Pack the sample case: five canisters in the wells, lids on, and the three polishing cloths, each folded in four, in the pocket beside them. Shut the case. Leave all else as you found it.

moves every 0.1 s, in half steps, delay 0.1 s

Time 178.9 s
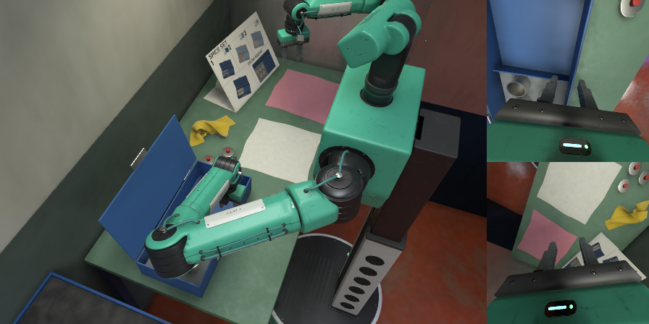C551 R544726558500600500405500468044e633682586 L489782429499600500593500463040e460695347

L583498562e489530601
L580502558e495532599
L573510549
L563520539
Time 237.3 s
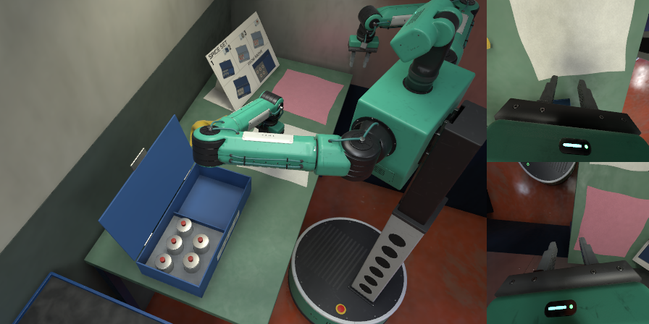C551 R617752581500600499401501512044e711699595 L524783501499600500579500438040e478699425

R454548449501512502500 L539518475502492499500
R456548448500514500500 L541518471500490500500
R456550448500512500500e421526527 L542518473500490500500
R456550448500512500500e419526523 L540518474500490500500
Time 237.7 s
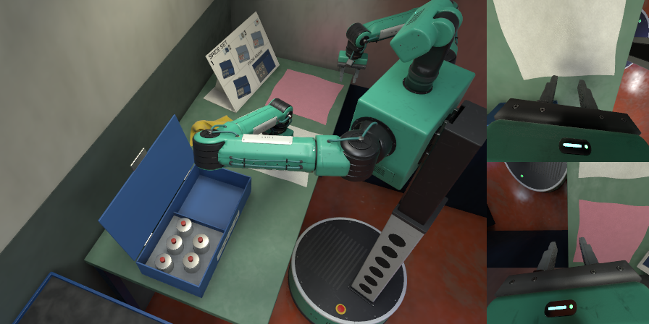C551 R607763570500600500402500522044e696705602 L532788495500600500583501444040e478703426

R454548449500512500500 L540518474500490500500
R454548449501512502496 L540518474500492500500e502514513
R456548448501512502500 L542518473500492500500
R460548450500512500500 L542518473500490500500
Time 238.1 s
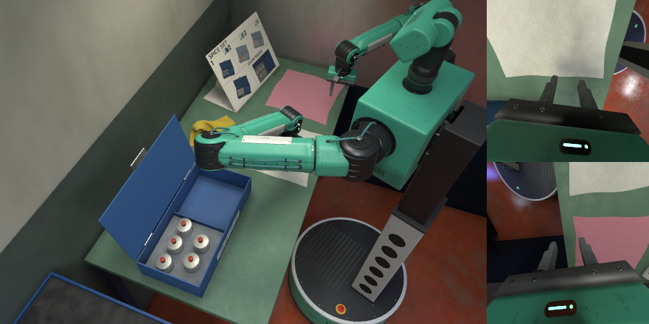C551 R597773561500600500404500529043e679712606 L540791491500600500586500449040e478707428

R465548454500508500500 L542518473500490500500
R470548458501506502500 L540518474500490500500
R474548460 L540518474500490500500
R479548461 L539518475500492500500
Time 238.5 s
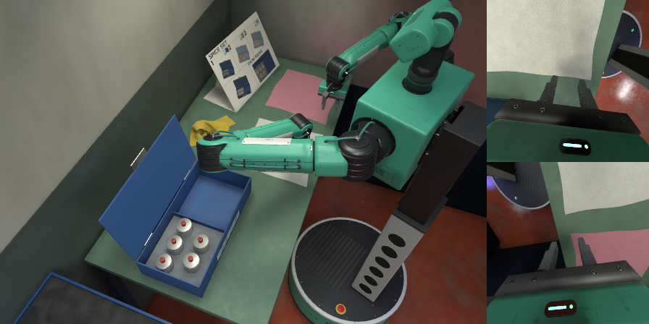C551 R588786550500600500407500536040e664721607 L549796485499600500590501457040e479713431

R482548464 L535514477500494500500
R482546464500500500500 L531512481500494500500
R482542468e462528488 L526510484500494500500
R486534473e469520490 L518508487500494500500
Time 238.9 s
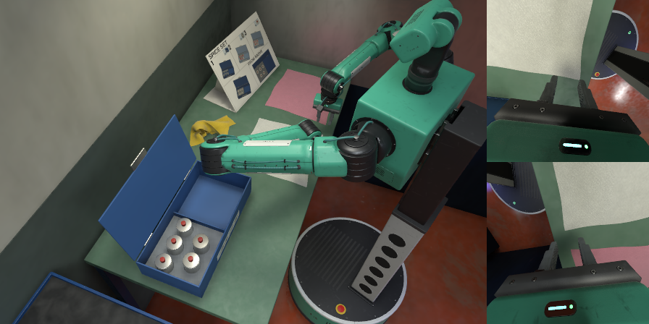C551 R584796542500600500407500536040e654729604 L556800481499600500592501462040e481720433

R492524481 L513506491
R496514488 L510504493
R498504494
hold
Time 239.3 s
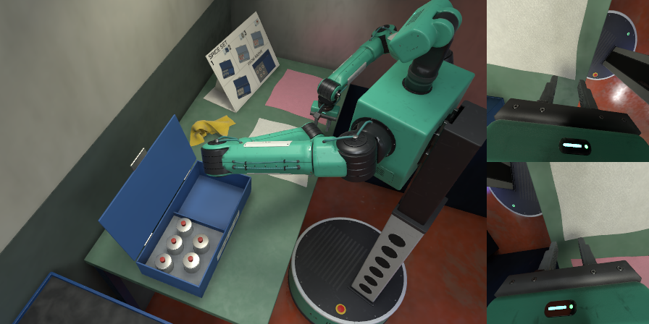C551 R582801539500600500407500536040e649733602 L559801479499600500593500463040e482723434

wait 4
L503500500
hold
hold
hold
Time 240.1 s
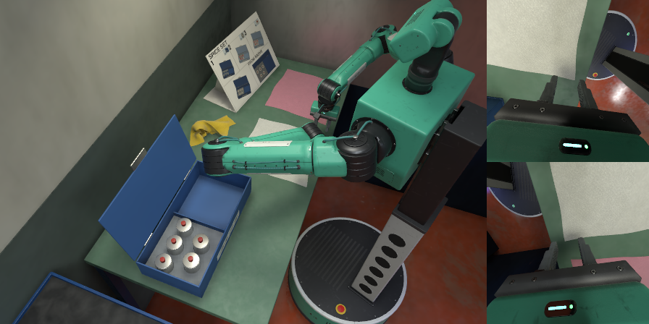C551 R582801538500600500407500536040e649733602 L559801479499600500593500463040e482723434

R502508499 L502508496
R500518500 L502518496e500504500
R500530500 L504528495
R498536501 L504536495
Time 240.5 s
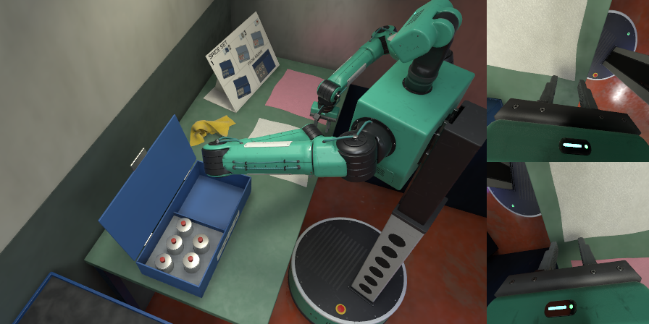C551 R582802539500600500407500536040e649734602 L559802479500600500593500463040e482724434

R498540501 L503540493
R500536500 L503536493
R500528500 L504528495
R500516500 L502516499
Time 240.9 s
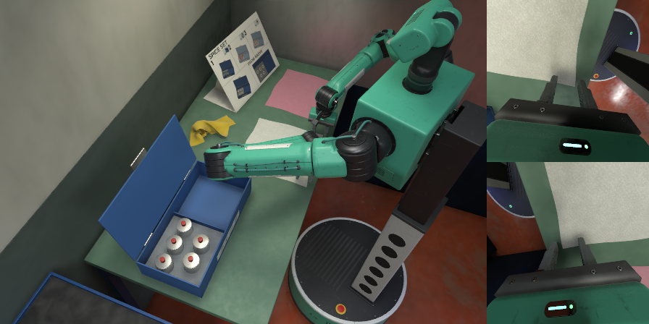C551 R581812539500600500407500536040e649738600 L559811478499600500593500463040e484729434

R502512499 L502512499
R502510499 L502510499
R502506499 L502508499
R502504499
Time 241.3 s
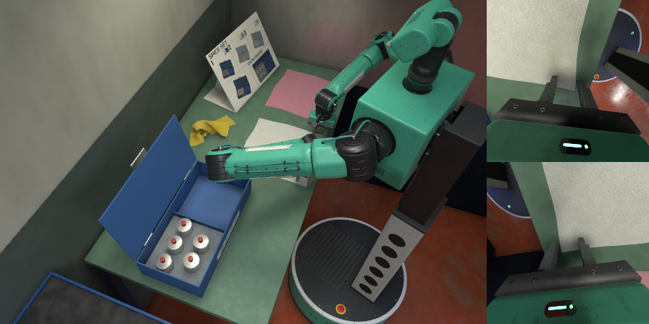C551 R581815539500600500407500536040e650739600 L559815478499600500593500463040e485731433

L500504497
hold
hold
R502504499499500498495 L500502497499500498495
hold
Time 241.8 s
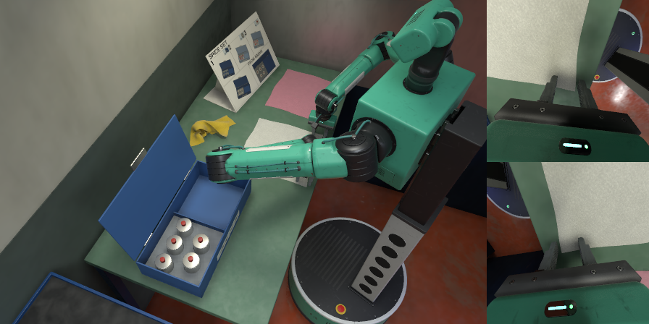C551 R581815539499600500407499536040e650739600 L559815478499600500593501463040e485731433

hold
hold
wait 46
R502504499499500498494 L502504499500498500493
hold
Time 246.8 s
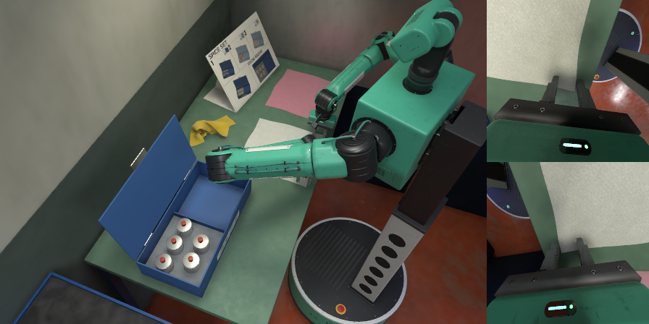C551 R581815539499600500407499536035e650739600 L559815478499600500593501463035e485731433

hold
hold
R503504498502500499495 L502502496499500498496
hold
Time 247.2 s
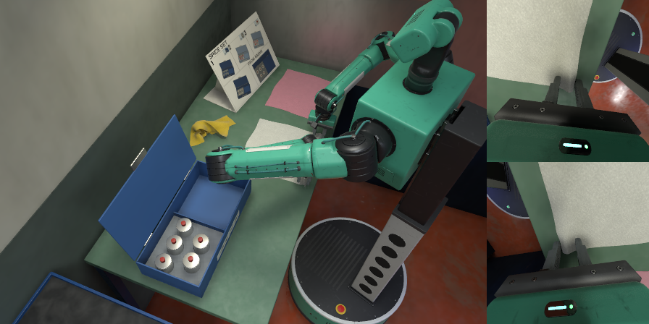C551 R581815540499600500407499536024e650739600 L559815478499600500593501464025e485732433

R503504498499500498500
hold
R504504499499500498495 L502504499500500500494
hold
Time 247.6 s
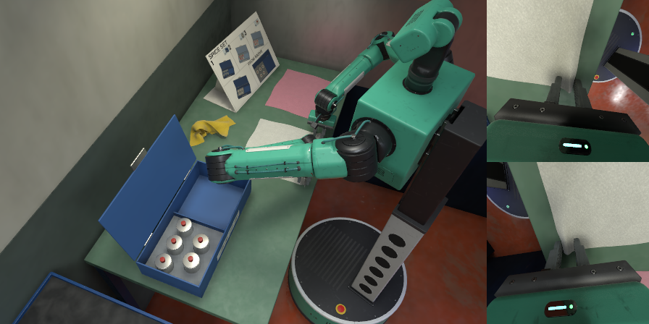C551 R581815539499600500407499536019e649739600 L559815478499600500593501464019e485731433

hold
hold
R503504498499500498495 L500504497499500498495
hold
hold
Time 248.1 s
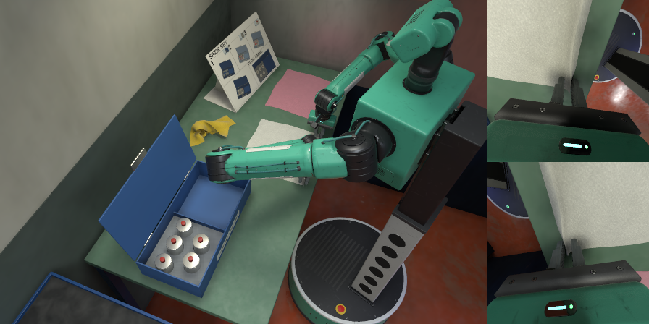C551 R581815539499600500407499536015e650739600 L559815478499600500593501464014e485731433

hold
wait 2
R504504499500500497494 L503504498500500500494
hold
R503504498500500500497 L502504496499500498497
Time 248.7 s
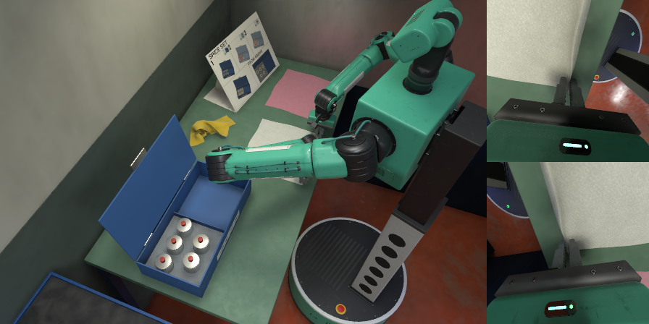C551 R581815540500600500407500536007e649739600 L559815478499600500593501464009e485732433

hold
R504504499499500498497 L500504497500500500497
hold
hold
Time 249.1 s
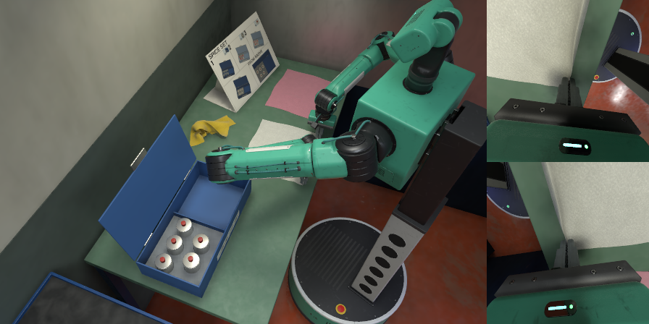C551 R581815539500600500407500536002e650739600 L559815478500600500593501464002e485731433

hold
R503504498
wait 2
R503502498 L500502497
R502498499 L499498498
R500494500 L497492500
R497486502 L496486501e494482502
R494480502 L493480500
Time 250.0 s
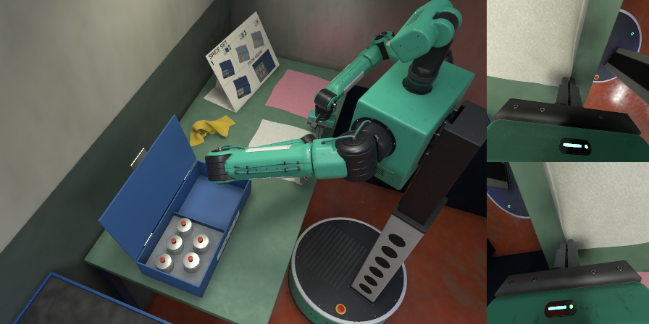C551 R581815540500600500407500536002e649739600 L559814478500600500593500464002e484731433

R490474503 L490476503
R485470503 L486472505
R482468506 L482468506
R480466507 L480466507
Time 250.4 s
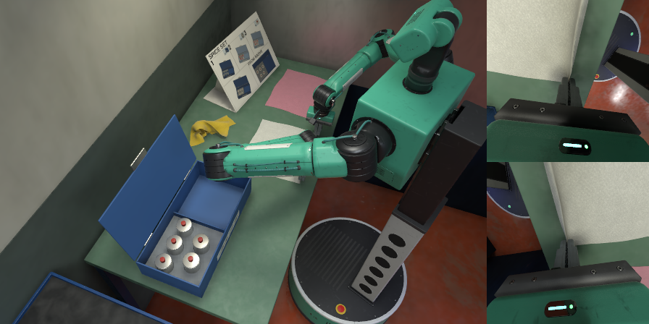C551 R579810540500600500407500536002e648737601 L557810479500600500593500464002e483726432

R479466508 L479466508
R475466510 L476466507
R473468510 L473466510
R468468510 L471470511
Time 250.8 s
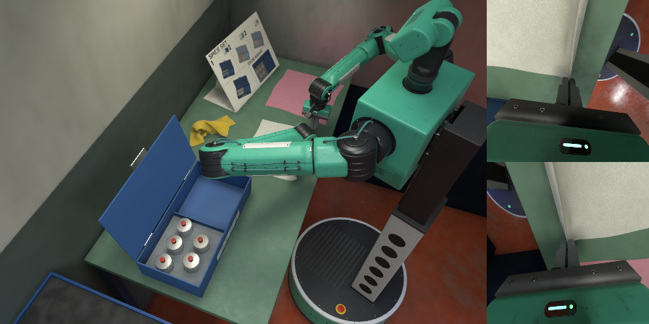C551 R574803542500600500407500536002e645733602 L552803481500600500593500464002e481720429

R465470513 L465472513e491464484
R462474515 L460474513e492464481
R459476515 L459476515e493468480
R463480514 L463480514e496476483
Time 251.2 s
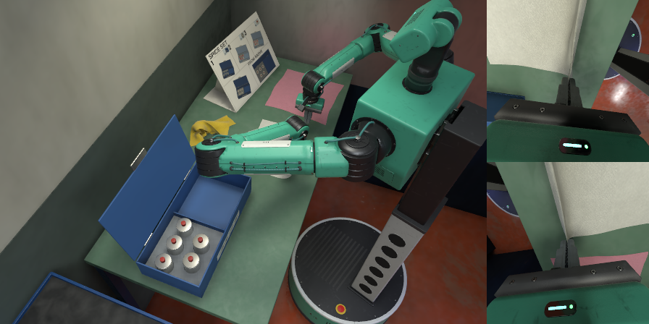C551 R566796545500600500407500536002e640730602 L544796484500600500593500464002e479712425

R469482512 L469482512e496482483
R479486508 L479486508e497486490
R488490504 L488492504
L496496501
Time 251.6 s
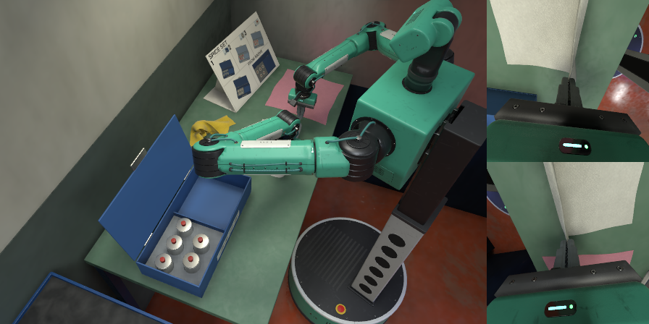C551 R558792548500600500407501536002e635728601 L537792487500600500593500464002e478708422

hold
hold
hold
hold
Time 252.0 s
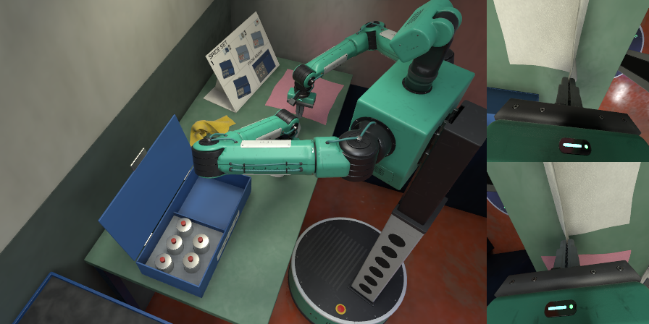C551 R558792548500600500407500536002e635728601 L536792487500600500593500464002e478707422

hold
R503500500 L504500499
hold
hold
hold
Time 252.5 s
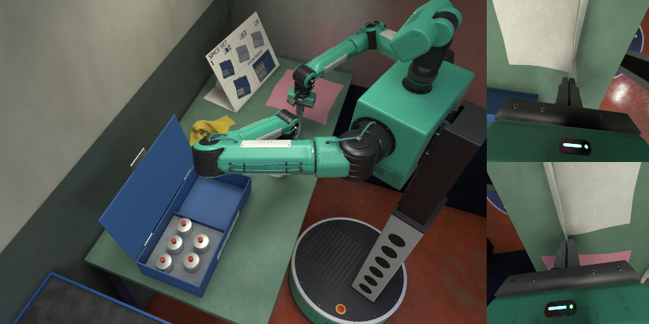C551 R558792548500600500407500536002e635728601 L536792487500600500593500464002e478708422

R502498499
hold
R497498500 L497498500499500498500
R490500503500500497500 L490500503499500496500
R477502506497500492500 L479502505497500492500
R465502510496500488500 L467502509496500488500
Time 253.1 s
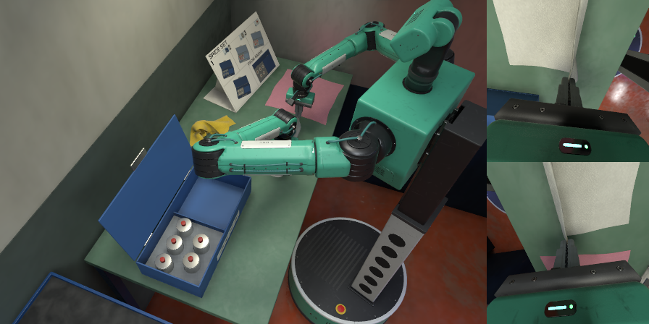C551 R556792549502600499407502536002e634728601 L535792488502600499593498464002e478707421

R458502513495500486500 L459504512494500485500
R455502512494500485500 L456506511493500483500
R458506513495500486500 L461508511494500485500
R461510511495500486500 L464512511495500486500
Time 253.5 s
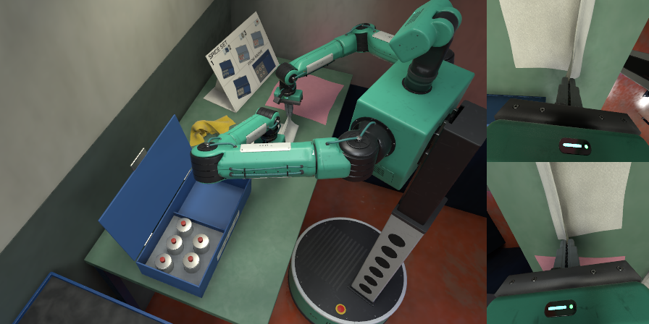C551 R548793551512599495407513536002e624728598 L527793490512599495592487464002e477707417

R466516512495500486500 L468518510495500486500
R469522512495500486500 L473522510495500486500
R474524511495500486500 L474524511495500486500
R474524511496500488500 L474522511494500487500
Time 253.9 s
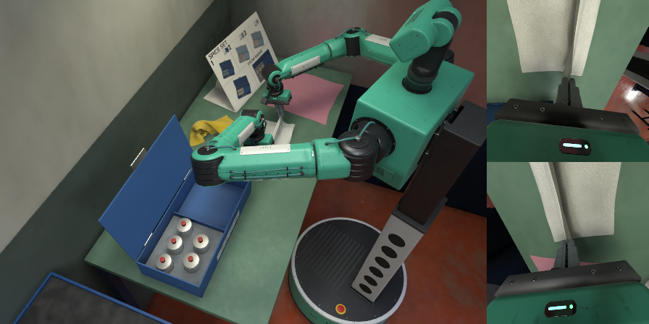C551 R539798554524597491410526535002e614729593 L518798493525597491590474465002e478710416

R474524511496500488500 L475522510495500489500e502512516
R474522511496500488500 L477522509496500488500
R475520510495500489500 L477522509496500488500
R480520509495500489500 L479520508495500489500
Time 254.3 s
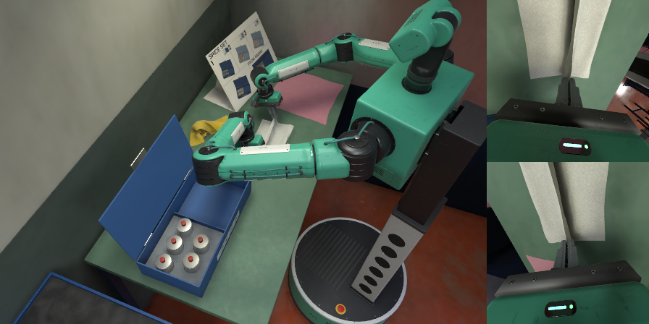C551 R533803557534593487413536534002e605732586 L512803495534593487587464466002e478713419

R483520507496500491500 L483518507496500491500
R486518508499500491500 L487516506497500492500
R487516506500500493500 L491516504497500492500
R487516506498500494500 L490518503497500492500
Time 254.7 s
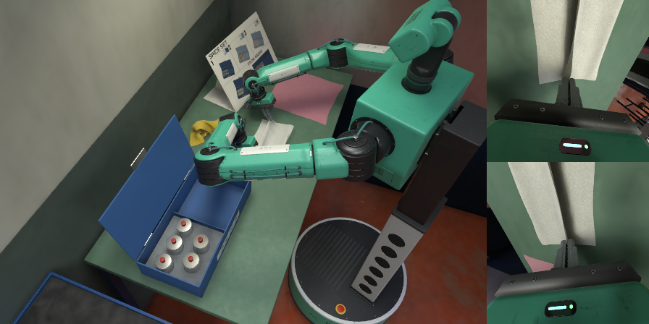C551 R529808558541590484416544533002e597733579 L508807497541590484584456467002e479717422

R489516505497500492500 L488516504497500492500
R489516505497500492500 L489514505497500495500
R493512505 L492512503497500495500
R497506502500500497500 L497506502
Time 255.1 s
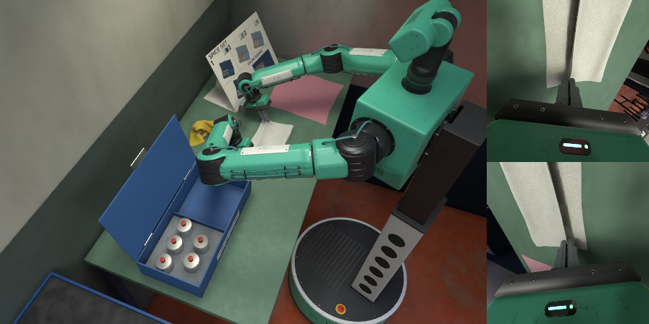C551 R525812559546587482419549532002e591735572 L505811498545587482581451468002e480720424

L498502501
R503498500 L502500499500500500500
hold
L503498500
hold
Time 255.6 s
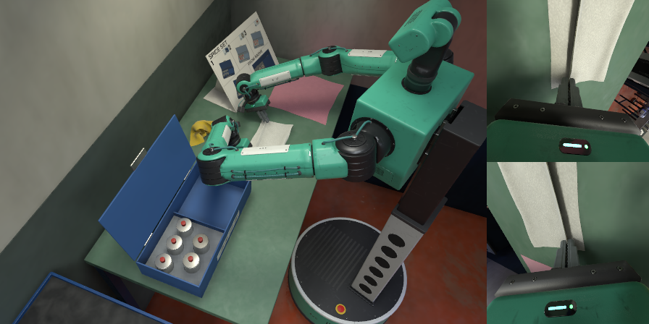C551 R525812560547587482419550532002e589735570 L505812498546587482581450469002e480721425

hold
hold
R504498502 L503496500
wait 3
R504496499500500500520 L502498499500500500520
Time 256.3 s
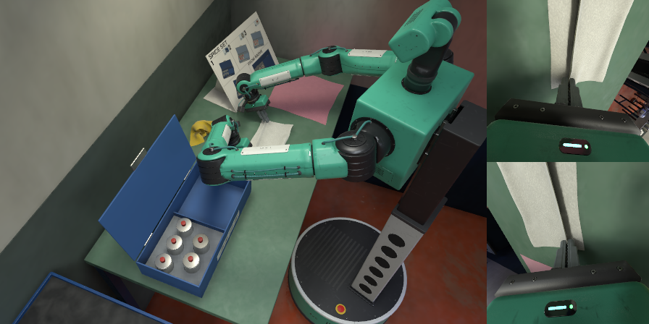C551 R525812560547587482419550532002e589735570 L505812498546587482581450469002e480721425

hold
R503496500
L503498500
hold
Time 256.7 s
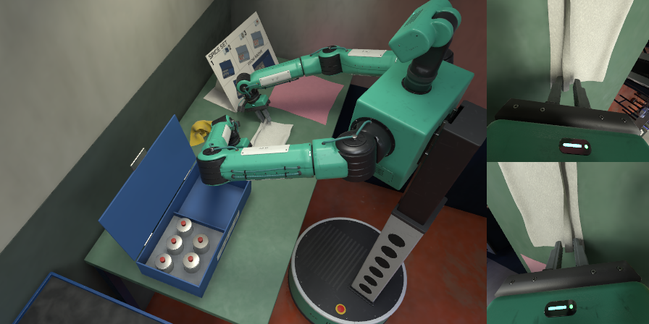C551 R525812560547587482419550532022e589735570 L504812498547587482581450469022e480721425

hold
R503496500 L501496502
hold
R502496499
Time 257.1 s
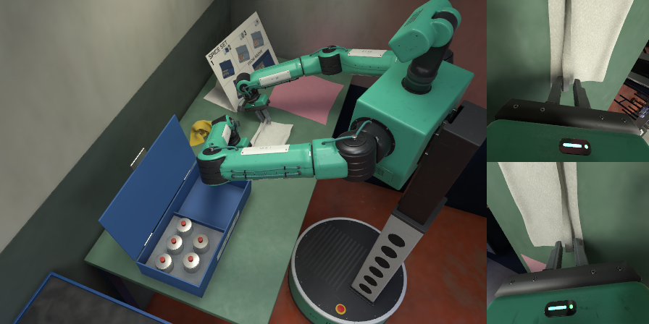C551 R525812560547587482419550532022e589735570 L504812498547587482581450469022e480721425

hold
R503496500 L502498499
hold
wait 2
R500500500502500506500 L498498501502500506500
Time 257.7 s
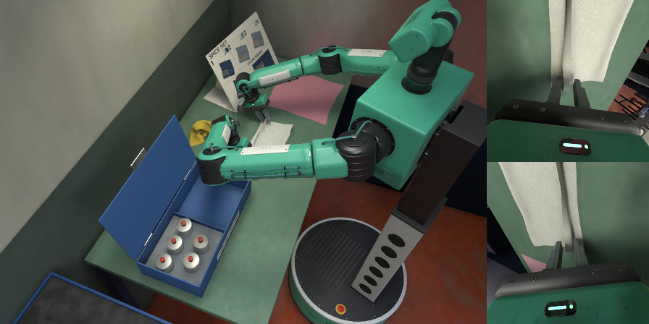C551 R525811560547587482419550532022e589735570 L504812498547587482581450468022e480721425

R498502501504500512500 L495500503504500512500
R493502505507500520500 L493500505507500520500
R489504505511500526500 L489500505511500526500
R487502506510500527500 L486502505511500526500
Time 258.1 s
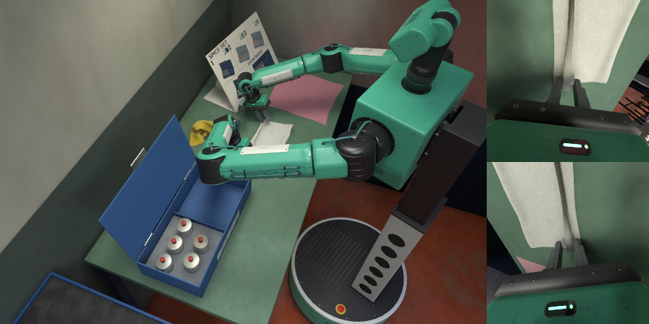C551 R523812561539591485416542533022e592735573 L503812499539591485585458467022e480720425

R486502505509498526500 L485502506510500525500
R480502507507500520500 L480500509508500521500
R477500509506500515500 L478500511506500515500e499488508
R475498510505500514500 L477500509504500512500
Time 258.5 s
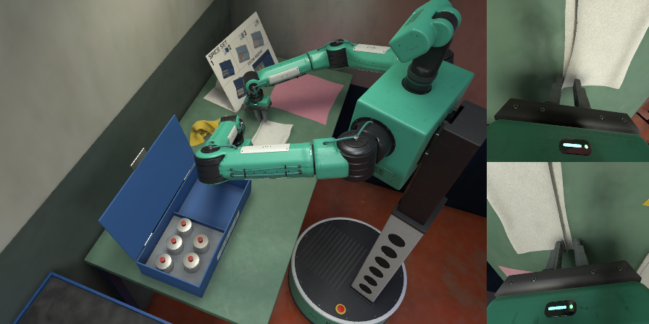C551 R519813562522597492409524535022e597734579 L499813501522597492591477465022e479716423

R478498511505500514500 L475496510505500514500
R481488508504500512500 L481486508505500514500
R486474505505500511500 L487474506504500512500
R495456503505500511500 L492458503505500511500
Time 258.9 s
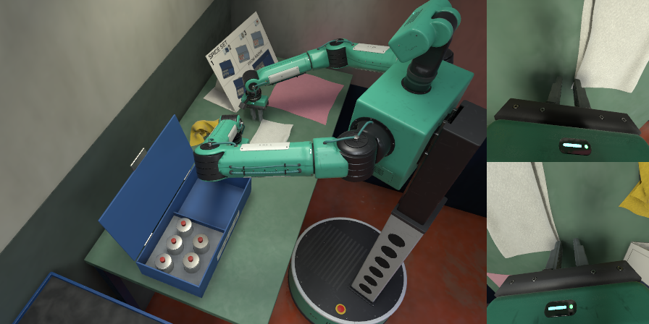C551 R514812564513599495408514536022e597733579 L493812503512599495592487464022e479714423

R500442503504500512500 L498444501504500509500
R500436500503500510500 L500436500503500510500
R502438499504500509500 L501438502503500510500
R502452499503500508500 L500450500503500508500
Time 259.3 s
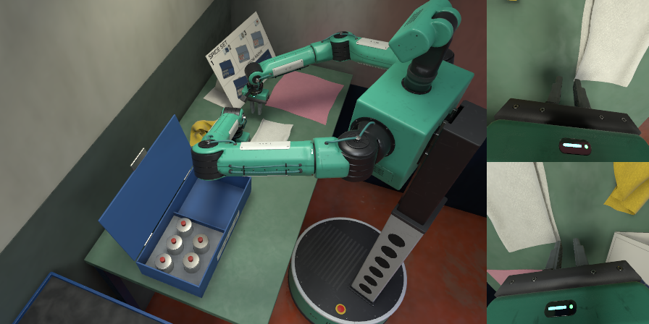C551 R512801565504600499407505536022e601728585 L492801503505600498593495464022e478708420

R501466502502500506500 L502466499502500506500
R502482499 L503482500
hold
hold
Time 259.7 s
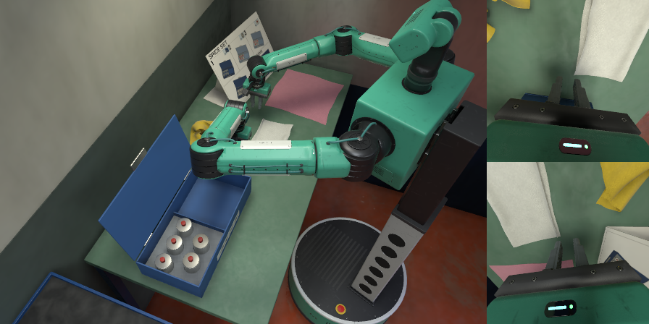C551 R512794565500600500407500536022e603724587 L492793503500600500593500464022e477703418

L502498499
R503498500500500500518 L502498499500502500524
R506498501 L506496501500504500500
R508496504500502500500 L510496503500508500500
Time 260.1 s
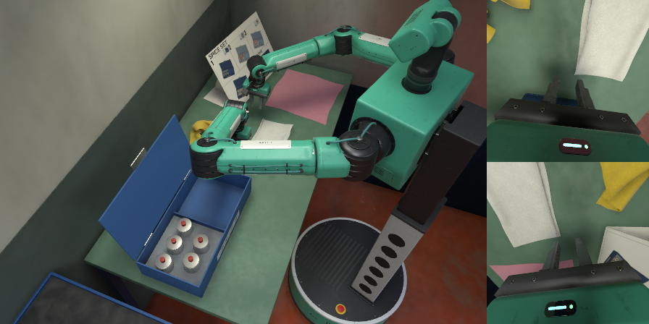C551 R512794565500600500407500536039e603724587 L492793503500600500593500463043e477703418

R513494508500504500500 L515494507500514500500e500496514
R515492511500506500500 L519494509500520500500e500490517
R519490513500506500500 L523492511500526500500e501498519
R524490517500506500500 L526492513500530500500e501502519
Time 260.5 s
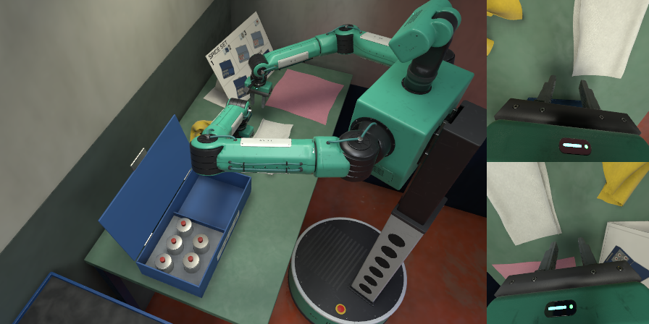C551 R515793567500600500408500539040e605724589 L495793505500600500588500452046e477702420

R528488519500508500500 L528492512500530500500e502498523
R532486521500510500500 L528490512500532500500
R536482526500512500500 L528490512500532500500
R536484526500512500500 L529492514500532500500
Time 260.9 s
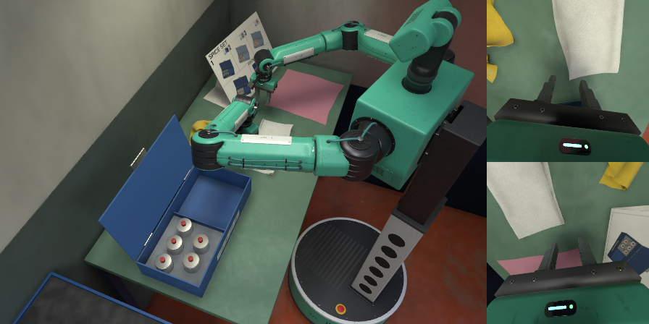C551 R520790571500600500411500545040e610722593 L500791508500600500574500432046e478701424

R536484526500512500500 L528492515500532500500
R539484527500514500500 L526490513500532500500
R539484527500514500500 L526490513500530500500
R536484526500512500500 L528492512500532500500
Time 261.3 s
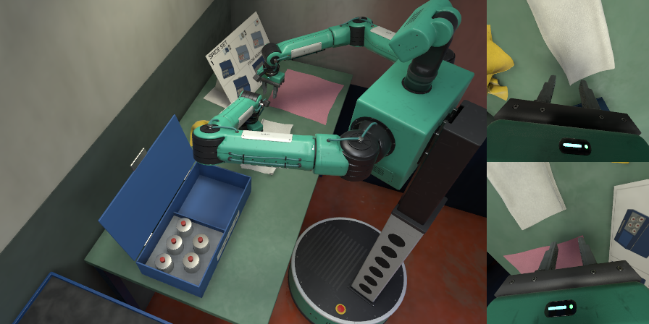C551 R527787577500600500415500553040e618721598 L505790510500600500558500418046e478701428

R536484526500512500500 L528492512500532500500
R537484525500512500500 L526490513502532499500
R539484527500512500500 L526490513502532499500e503490522
R537484528500512500500 L528492512500532500500
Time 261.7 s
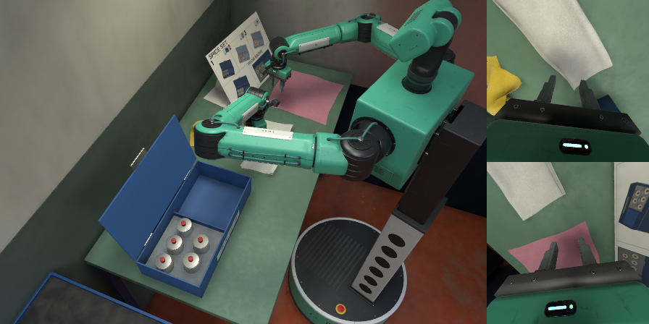C551 R535784583500600500420500560040e627719601 L511788513500600500536500407046e479700433

R536484526500512500500 L528492512500532500500
R536484526500512500500 L526492513500530500500
R536484526500512500500 L525490511500530500500
R535484525500512500500 L527490510500532500500
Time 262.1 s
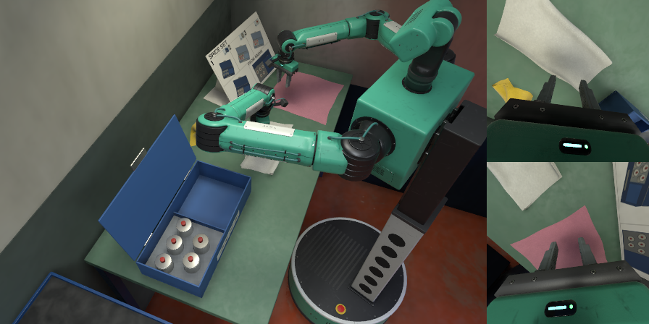C551 R543781590500600500427499568040e635717604 L517786517500600500510500401046e480699438

R533484523499512498500 L525492511500532500500
R533484523499512498500 L526492513500532500500
R528486519500510500500 L526492513500532500500
R524488517500508500500 L525492511500532500500
